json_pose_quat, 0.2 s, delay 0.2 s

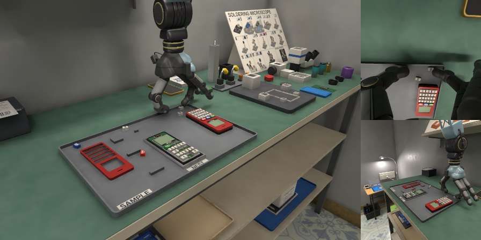R 531 -559 19, -1 -3 -100, -38 -93 3, 53, tips 0 -39 162, 30 124 157, 0 37 164, -30 124 157. Camera 170 102 345, 41 -80 -44, -89 -46 0
{"arm": {"position": [0.531, -0.559, 0.019], "rotation": [0.014, 0.981, -0.193, -0.002], "gripper": 0.053, "thumb": [0.000, -0.039, 0.162], "index": [0.030, 0.124, 0.157], "middle": [0.000, 0.037, 0.164], "ring": [-0.030, 0.124, 0.157]}}

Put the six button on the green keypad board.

{"arm": {"position": [0.531, -0.559, 0.026], "gripper": 0.035, "thumb": [0.000, -0.028, 0.158], "middle": [0.000, 0.027, 0.160], "ring": [-0.030, 0.125, 0.158]}}
